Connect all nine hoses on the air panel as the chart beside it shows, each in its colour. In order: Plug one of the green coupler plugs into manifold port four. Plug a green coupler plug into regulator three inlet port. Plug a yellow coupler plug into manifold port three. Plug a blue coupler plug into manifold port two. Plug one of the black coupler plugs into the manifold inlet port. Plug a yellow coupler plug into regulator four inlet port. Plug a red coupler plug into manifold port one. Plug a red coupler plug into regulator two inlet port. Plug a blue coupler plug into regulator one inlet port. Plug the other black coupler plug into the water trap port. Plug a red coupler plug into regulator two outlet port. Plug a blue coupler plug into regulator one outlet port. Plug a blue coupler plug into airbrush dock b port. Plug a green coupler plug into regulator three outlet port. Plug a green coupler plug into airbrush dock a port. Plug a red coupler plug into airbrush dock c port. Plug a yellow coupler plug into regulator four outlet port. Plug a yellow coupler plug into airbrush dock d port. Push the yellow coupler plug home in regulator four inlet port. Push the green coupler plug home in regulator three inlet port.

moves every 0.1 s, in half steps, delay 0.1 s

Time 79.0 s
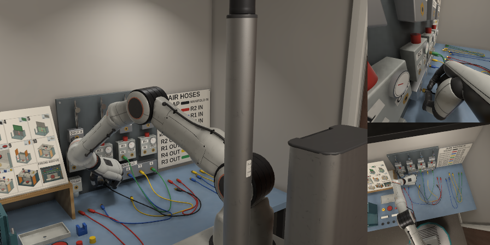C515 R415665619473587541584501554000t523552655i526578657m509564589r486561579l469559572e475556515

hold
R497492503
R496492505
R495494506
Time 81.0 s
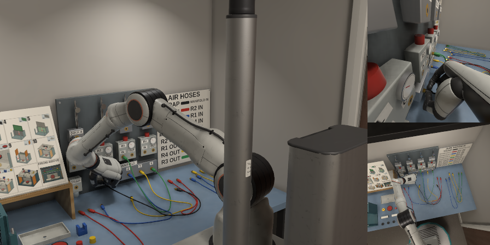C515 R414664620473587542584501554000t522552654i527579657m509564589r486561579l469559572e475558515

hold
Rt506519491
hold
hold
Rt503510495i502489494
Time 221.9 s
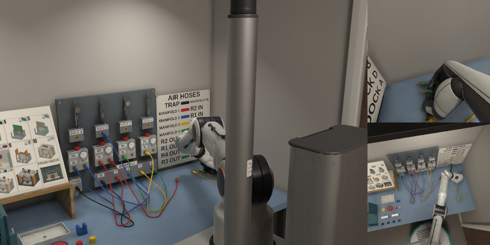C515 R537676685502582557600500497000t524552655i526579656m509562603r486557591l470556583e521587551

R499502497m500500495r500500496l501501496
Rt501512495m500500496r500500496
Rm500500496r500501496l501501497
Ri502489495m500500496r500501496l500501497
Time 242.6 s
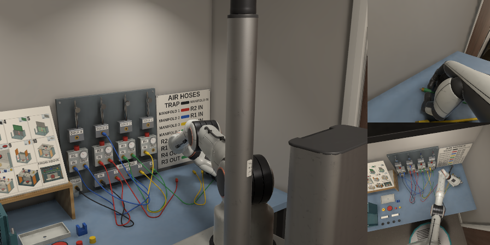C515 R541676670521582553593500463001t525549654i526582657m509562605r486557594l470556585e517590550

Rt499499500i499500500
Rt500503499i500497498m500500499r500500498l500500499
Rt501507496i502492495m500500495r500500496l500500496
Rt501511495i502489494r500500496l501500496
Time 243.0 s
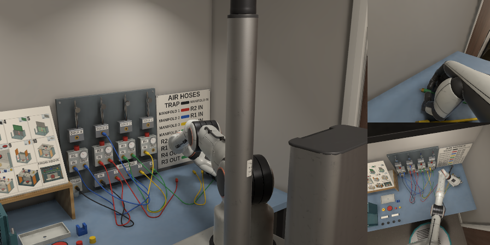C515 R541676670521582553593500463000t525550654i526579656m509562605r486557593l470556584e517590550

Rm500500495r500500496l501501496
Rt501511496m500500496r500500496l501501496
Rm500500496r500500496
Ri502490495m500500496r500501496l500501497
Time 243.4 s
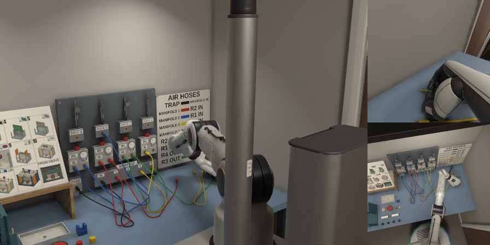C515 R541676670521582553593500463000t525551654i526578656m509562599r486557588l470557579e517590550

R501496498500500500500m500500496r500501496l500501497
R501492498m500500496r499501496l500501497
R500484496t501509496i502491496m500500496r499501496l500501497
R500470489t501505498i501495498m500501496
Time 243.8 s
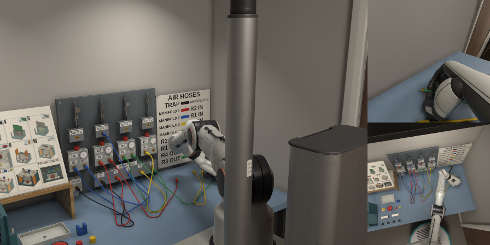C515 R541675670521582553593500463000t525552654i526578656m509562593r486558582l470558574e517589550

R499458482t500504498i500496498r500502498l500501498
R501452470i500495498m500502498
R500450456500500500500t501506497i501494497r500502499
R499446443500496500500t501508496i501493496r499502499
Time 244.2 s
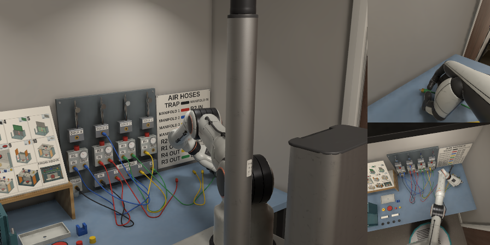C515 R541667666521582554593500463000t524551654i526578657m509564589r486560580l469559572e517570547

R499444434498492499500t502510496i502491495
R492440431498486499500i502490495
R486440428497478501500t502511495
R477442428496472500500t502512495i502489495
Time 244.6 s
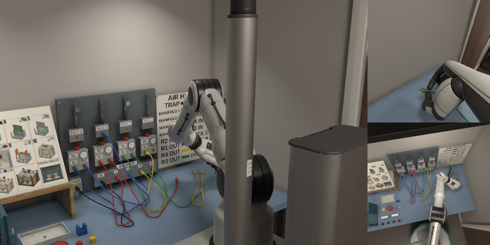C515 R539654652516581556596500472000t525551654i526578656m509564589r485561579l469559572e518544535

R462436428496464500500
R446432430496458498500
R432432432496452498500
R425436438494450499500
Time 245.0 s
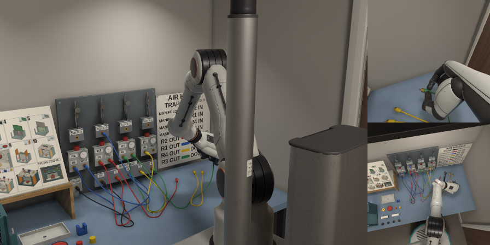C515 R528640637499582557600500502000t525552655i526578657m509564589r485561579l469559572e521523516

R421434441496450500500
R421436442496452498500
R414436442496452498500
R411440445497458501500
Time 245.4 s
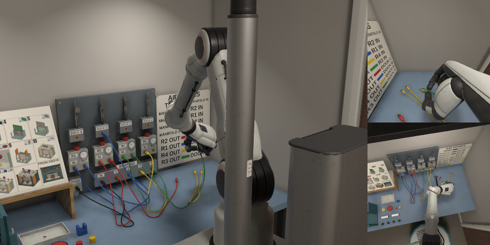C515 R512628625482584552594499535000t525552655i526578657m509564589r485561579l469559572e523514501

R405448448497468501500
R400462455497478501500
R389476459
R385488464499496502500
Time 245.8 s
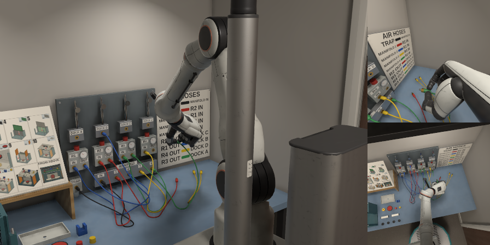C515 R487617613470585544582499557000t525552655i526578657m509564589r485561579l469559572e524508487

R382498469
R381500473
R381498473
R383494473
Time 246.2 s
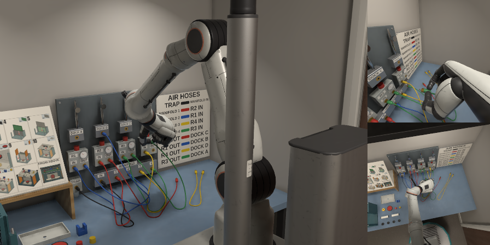C515 R461616607470585544582499558000t525552655i526578657m509564589r485561579l469559572e513512490

R383488472
R383486472
R386488475
R392490478
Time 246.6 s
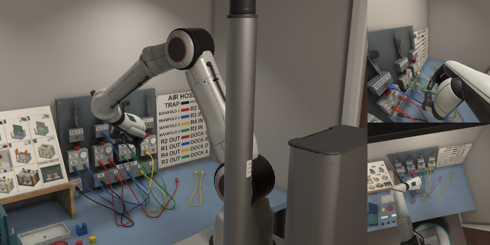C515 R435614601471585544582499557000t525552655i526578657m509564589r485561579l469559572e500518492

R397490480
R413492485
R423494490
R436494495
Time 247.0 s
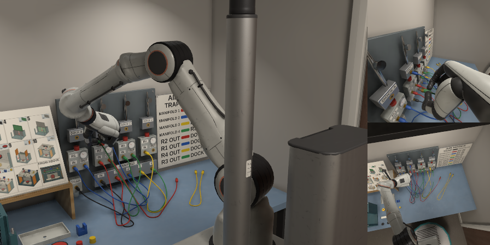C515 R413613598471585544582499557000t525552655i526578657m509564589r485561579l469559572e488526495

R447494500
R461496504
R472496509
R484498510
